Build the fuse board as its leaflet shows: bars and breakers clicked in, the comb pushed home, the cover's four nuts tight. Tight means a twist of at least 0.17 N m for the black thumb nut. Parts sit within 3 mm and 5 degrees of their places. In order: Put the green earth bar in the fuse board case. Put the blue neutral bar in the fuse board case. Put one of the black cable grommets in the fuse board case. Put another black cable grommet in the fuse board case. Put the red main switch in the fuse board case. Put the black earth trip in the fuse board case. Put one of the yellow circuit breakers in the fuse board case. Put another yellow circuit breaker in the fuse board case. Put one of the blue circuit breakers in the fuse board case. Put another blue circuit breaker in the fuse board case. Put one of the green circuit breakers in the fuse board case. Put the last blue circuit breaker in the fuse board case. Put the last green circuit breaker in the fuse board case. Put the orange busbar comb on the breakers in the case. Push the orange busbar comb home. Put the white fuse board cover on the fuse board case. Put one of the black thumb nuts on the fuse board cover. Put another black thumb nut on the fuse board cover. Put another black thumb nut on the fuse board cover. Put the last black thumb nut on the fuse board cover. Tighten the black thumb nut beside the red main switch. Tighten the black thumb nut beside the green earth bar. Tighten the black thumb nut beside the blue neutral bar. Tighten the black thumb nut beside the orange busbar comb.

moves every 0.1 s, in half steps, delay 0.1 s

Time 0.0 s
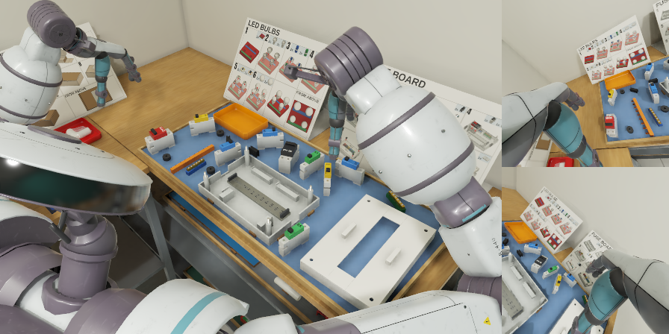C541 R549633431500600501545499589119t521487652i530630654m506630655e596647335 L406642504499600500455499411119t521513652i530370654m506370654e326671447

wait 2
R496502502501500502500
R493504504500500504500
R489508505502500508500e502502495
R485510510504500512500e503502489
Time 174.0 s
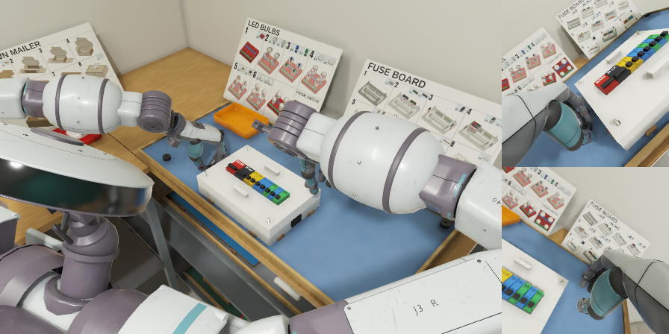C541 R537666428500600500571500570022t521537653i534579654m509579655e596606322 L464695483499600501416500446013t521460653i535425655m509428654e330615454

L514440502500488500500t502485496
L536448509501474502500t502488497i497509497m500505498
L558456513500458500500
L581466517500442500500t502486496e610454535
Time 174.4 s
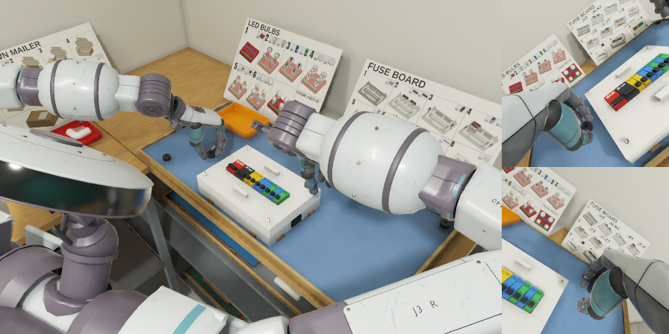C541 R537666427500600500571500570022t521537653i534579654m509579655e596606322 L469683484499600500424500435014t521461653i534425655m509428654e338608456

L593472520501434502500t502484496i498510497m500506498e638448537
L590482517503438501500t502482495i498511497e637458531
L573494512503448501500t502481494i498511496m499507497e621472521
L545502508503466501500i498512496e582484512
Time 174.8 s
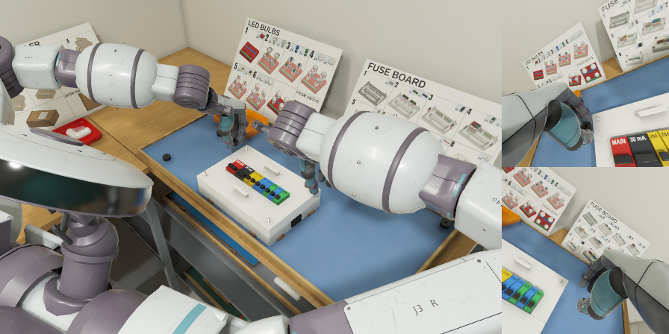C541 R538666427500600500571500570022t521537653i534579654m509579655e596606322 L487678488499600500459499409014t522460653i534425655m509428654e365600462

L523506506503484501500
L508506503503494501500
hold
hold
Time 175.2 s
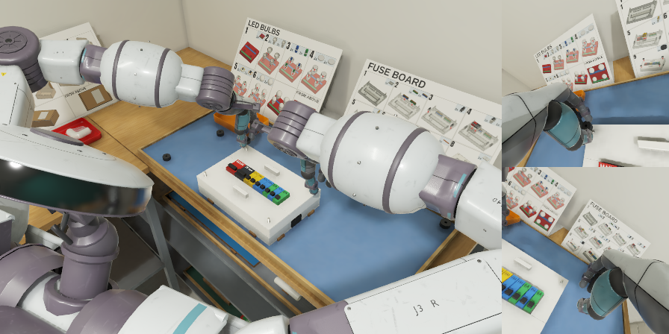C541 R537666427500600500571500570022t521537653i534579654m509579655e596606322 L491679489499600501471500404013t521460653i535425655m508428654e371599463

hold
L500502500
L500502500499500498500
L501506502
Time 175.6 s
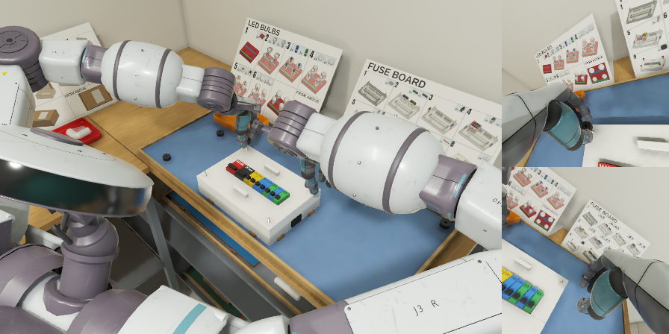C541 R537666427500600500571500570022t521537653i534579654m509579655e596606322 L491679489499600501471500404013t521460653i535425655m508428654e371599463

L501508502
L500512500
L500514500
L500514500
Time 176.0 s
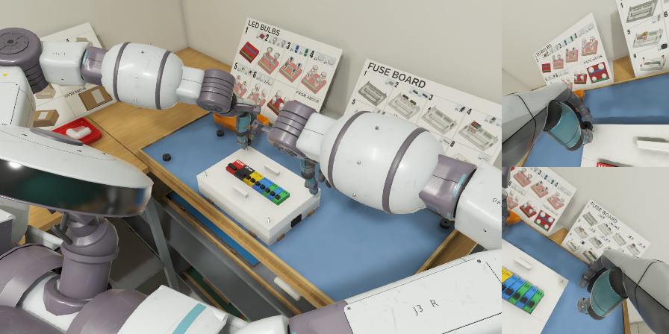C541 R537666427500600500571500570022t521537653i534579654m509579655e596606322 L491681489499600500471500404013t521460653i535425655m508428654e371601464

L500510500
hold
L500508500
L500508500498500501500t502483495i497513495
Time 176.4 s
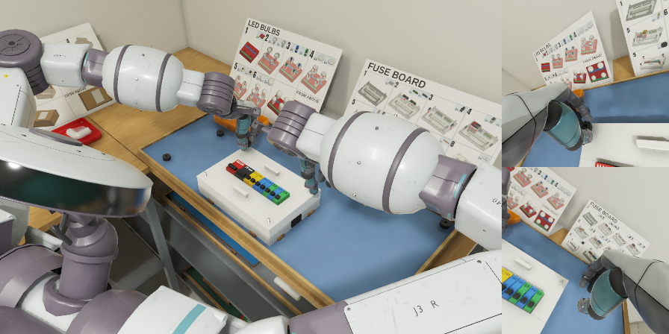C541 R537666427500600501571500570022t521537653i534579654m509579655e596606322 L491681489499600501471501404013t521460653i535425655m508428654e371601464

hold
hold
L500500500
L500494500
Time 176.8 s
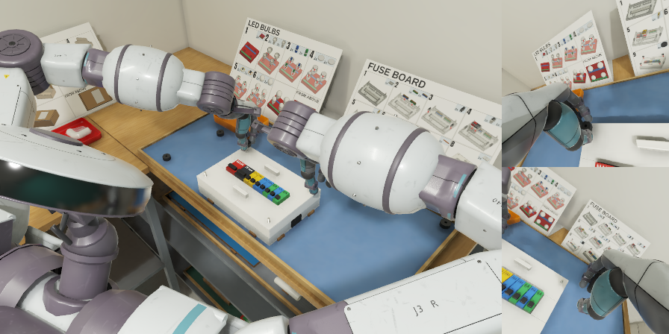C541 R537666427500600501571500570022t521537653i534579654m509579655e596606322 L492682489499600500471500404013t521460653i535426655m508428654e371601464

L500494500
hold
L500502500
L500506500e502496499
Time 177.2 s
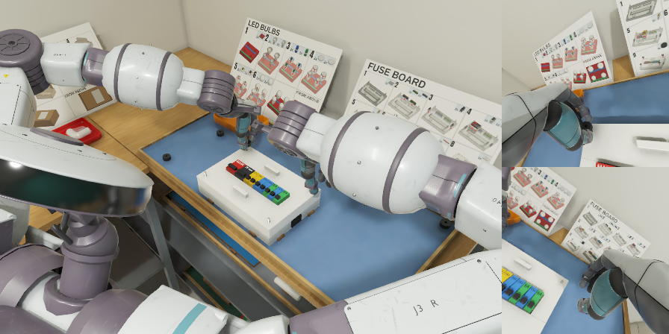C541 R537666427500600500571500570022t521537653i534579654m509579655e596606322 L492681489499600500471500404013t521460653i535426655m508428654e371601464

hold
L502500499
hold
L501502502
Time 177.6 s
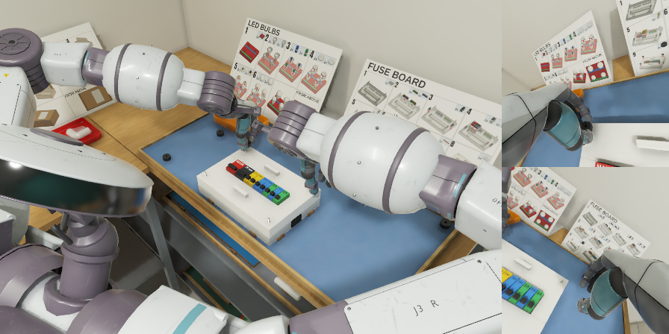C541 R537666427500600500571500570022t521537653i534579654m509579655e596606322 L492681489499600500471500404013t521460653i535426655m508428654e371600464

hold
L499500503
L498500501
L498502501
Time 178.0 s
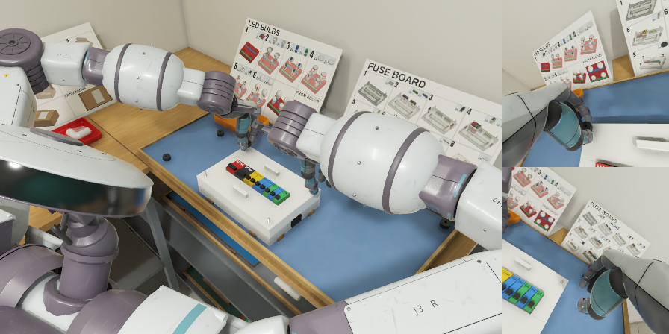C541 R537666427500600500571500570022t521537653i534579654m509579655e596606322 L492681489499600500471500404013t521460653i535426655m508428654e371600464

L497502499
hold
L499500498
L501500497
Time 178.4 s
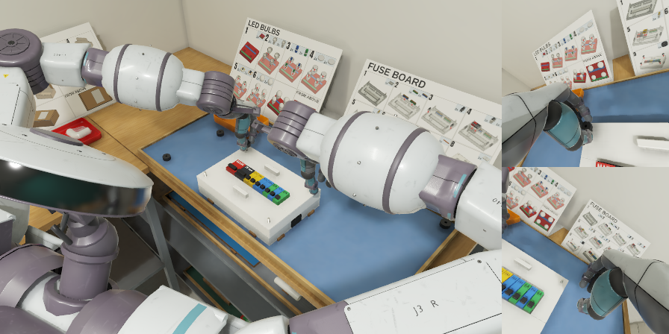C541 R537666427500600500571500570022t521537653i534579654m509579655e596606322 L491682489499600500471500404013t521460653i535426655m508428654e371601464

L504500498
Lm501506498
hold
L501502502
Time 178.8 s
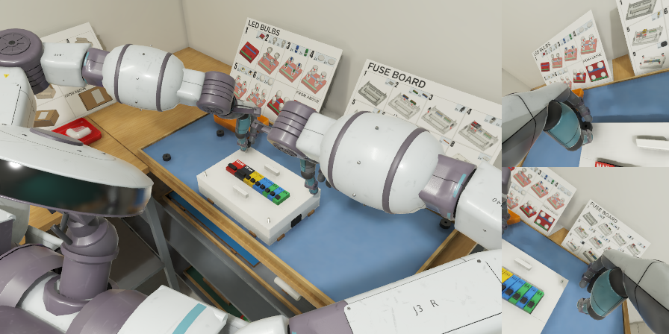C541 R537666427500600500571500570022t521537653i534579654m509579655e596606322 L491682489499600500471500404013t521461653i534426655m509428654e371601464

L501504502
L500506500
hold
hold
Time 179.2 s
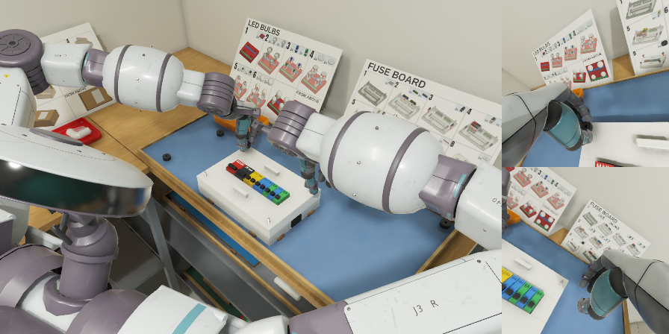C541 R537666427500600500571500570022t521537653i534579654m509579655e596606322 L491682489499600500471500404013t521461653i535426655m509428654e371601464

hold
L502506499
L503508501500506500500
L503506501500538500500e465510498
L501502502499570498500t504482495
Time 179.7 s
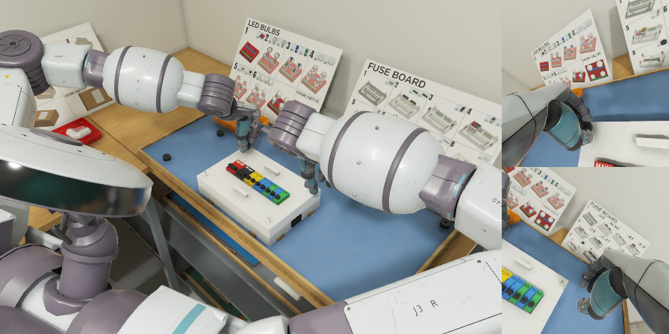C541 R537666427500600501571500570022t521537653i534579654m509579655e596606322 L491683489499600500469500405013t520461653i534426654m509428654e371602464

L501498502499580498500t505484496i497510497m500505498e434522494
L499500503499576498500t505482495i497511496
L500500500499570498500t503481495i497512496m499506498
L500502500499564498500m499505498e472522499
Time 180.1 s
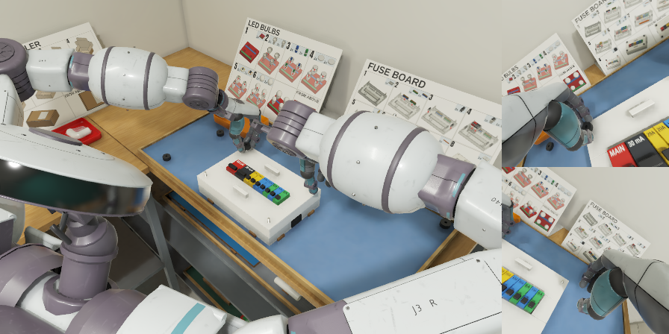C541 R537666427500600501571500570022t521537653i534579654m509579655e596606322 L491684489498600501421499439014t522461654i534426655m509428654e358607463

L499502498499560498500
L501502497499560498500
L501502497497562499500
L501502497498564501500
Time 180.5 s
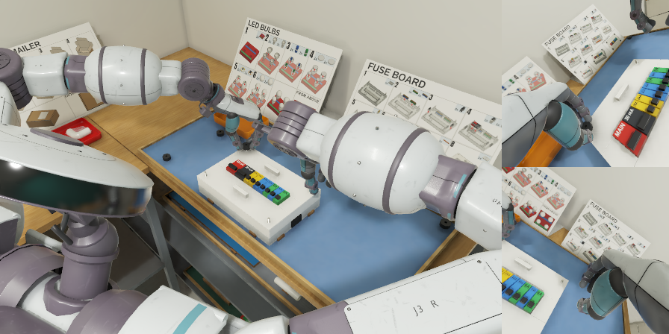C541 R537666427500600501571500570022t521537653i534579654m509579655e596606322 L491684489500600501402500480014t521461654i533426655m508428654e356614464

L499504498500566500500e521550514
L499504498500564500500
L499504498498542501500
L499504498498516501500
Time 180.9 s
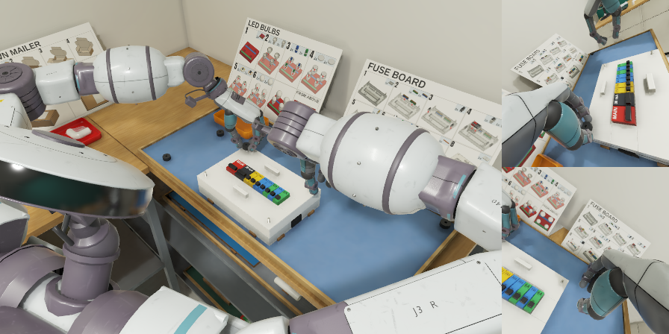C541 R537666427500600500571500570022t521537653i534579654m509579655e596606322 L492684489501600501403500525014t521461654i533426655m508428654e360623467

hold
hold
Lt502491498i499506498m500503499
Lt501500500i500500501m500501500
Lt500501500i500499500m500499500
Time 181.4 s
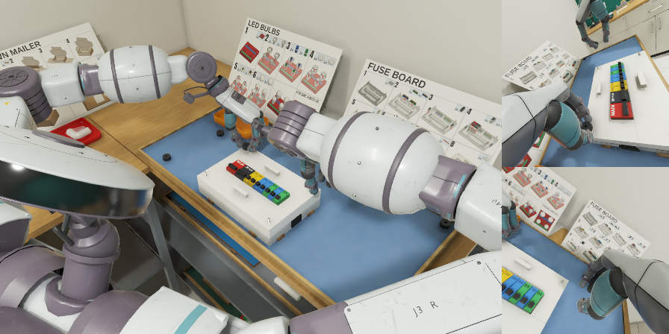C541 R537666427500600500571500570022t521537653i534579654m509579655e596606322 L492684489501600500404501528016t521463654i534425655m508427654e360624467

L497502499t500499500i500501500m500500499
L497492499501498502500t500499500i500500499m500499500e499488498
L493478499501494502500t500500499e493476495
L480466501500482500500t500504499i499496499m500496500
L462464506500466500500t500506499i499492499m500491499
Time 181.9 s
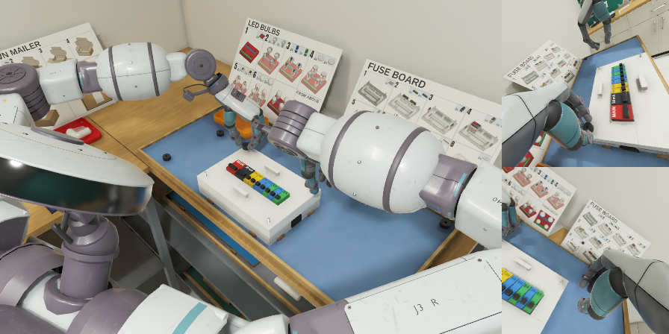C541 R538666428500600501571500570022t521537653i534579654m509579655e596605322 L490680489500600500402500522019t521464653i534423654m508424655e358620466

L442478510501446502500t500508500i500490500m501489499
L430488513500432500500i500492500m501491500e414458463
L425496512500428500500e416458460
L425498512500428500500e426468461
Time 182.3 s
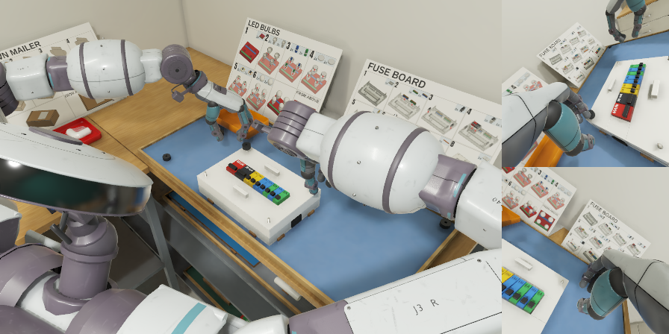C541 R537666427500600500571500570022t521537653i534579654m509579655e596606322 L476677491500600500403500477038t521471653i533413654m509413654e341612459

L426498513501426502500e434476464
L424500514501424502500e442498471
L422500515503424501500e451520478
L421500516501424502500e461514482
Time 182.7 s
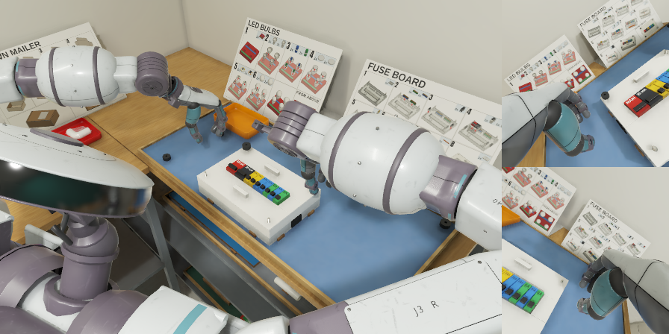C541 R537666427500600501571500570022t521537653i534579654m509579655e596605322 L460676494500600500430500429038t521471653i533412654m509413654e329612452

L421502513501424502500e477502485
L423500512502422504500e484498490
L424500514500422504500e490512498
L424500514499424503500e499518503
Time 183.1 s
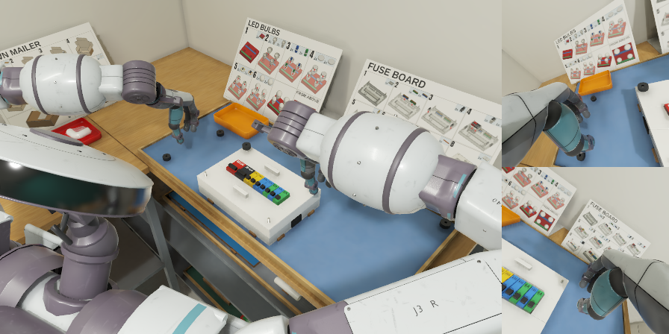C541 R537666427500600501571500570022t521537653i534579654m509579655e596605322 L443676497501600499479500402038t521471653i533412654m509413654e323613449

L427508515500430504500e505510504
L435514513500436504500e507502505
L455530509500454504500e511504508
L473548505500472504500e514512511
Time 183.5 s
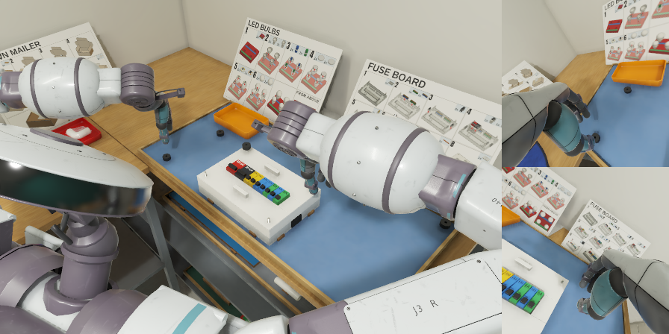C541 R537666427500600500571500570022t521537653i534579654m509579655e596606322 L430679499501600500524499403038t521471653i533412654m509413654e323616449

L488560504500486504500e513516511
L495564503e509518509
L498552501
L499534498
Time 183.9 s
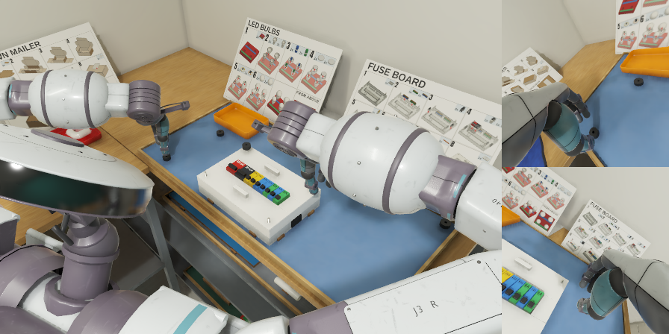C541 R537666427500600500571500570022t521537653i534579654m509579655e596606322 L428691500499600500530500405038t521471653i533412654m509413654e324618451

L502516499
L500506500
hold
hold
L500506500
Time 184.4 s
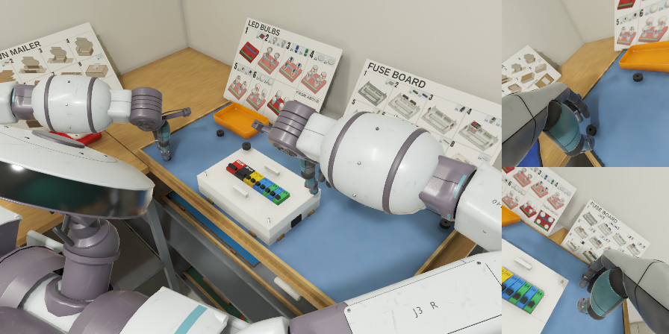C541 R537666427500600500571500570022t521537653i534579654m509579655e596606322 L428694499499600500530500405038t521471653i533412654m509413654e325620452

L500512500
L500522500
L500526500t500497500m500501500
L500524500t500493500i501504500m500505500
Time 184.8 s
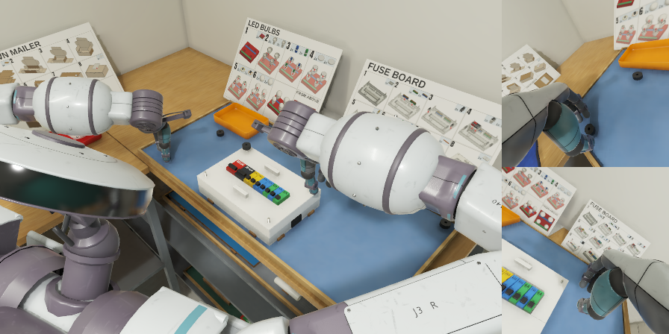C541 R537666427500600500571500570022t521537653i534579654m509579655e596606322 L428697499499600499530500405038t521471653i533412654m509413654e325622452

L500518500t500490500i501507500m500508500
Lt500489500i500510500m500510500
Lt500490500i500510500m500510500
Lt501495499i500510500m500505500
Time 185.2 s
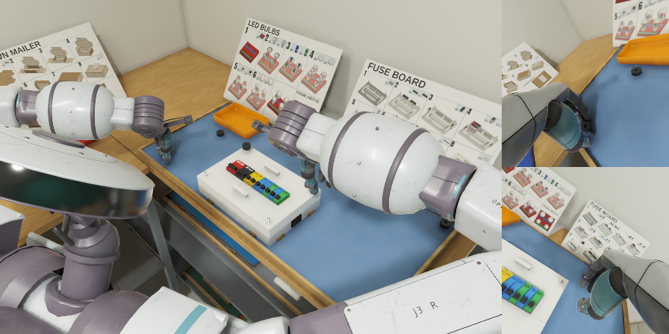C541 R537666427500600501571500570022t521537653i534579654m509579655e596606322 L428700499499600500530500405020t521462654i534421654m509422654e325623452

Lt500499499i500501500m500499500
Lt501491497i499500499m499503498
Lt502483495i499503498m499506497
Lt502479494i499507498m499509497
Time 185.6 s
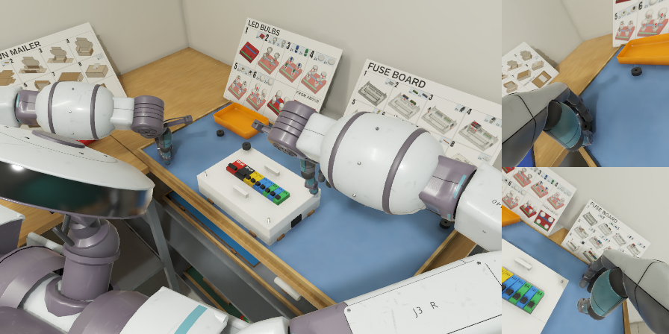C541 R537666427500600500571500570022t521537653i534579654m509579655e596606322 L428700499499600500530500405017t521462654i534424654m509424654e325623452

hold
Lt501483495
L498492501i498508497
L500478500e499488498
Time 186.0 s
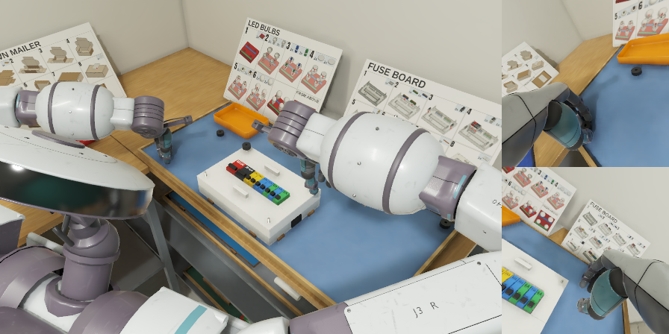C541 R537666427500600501571500570022t521537653i534579654m509579655e596606322 L428700499499600500530500405014t521459653i534423655m508425654e325623452

L507460492500504500500e503476496
L519448479500510500500
L538450456501520502500
L562450437500528500500
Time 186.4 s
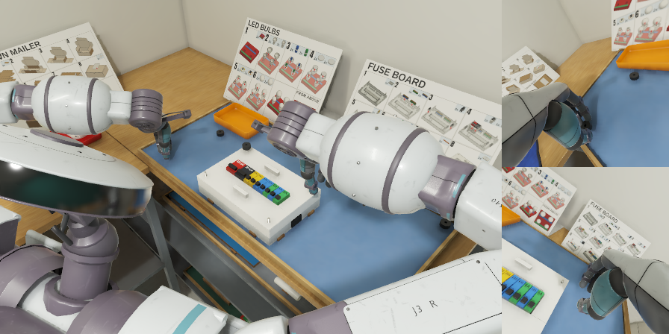C541 R537666427500600500571500570022t521537653i534579654m509579655e596606322 L431691496499600500525500403014t521459653i534423654m508425654e326619452

L574460421498536501500e531472513
L581464413498540501500e540468516
L584464410500542500500e542470517
L582468411499540498500e547474516
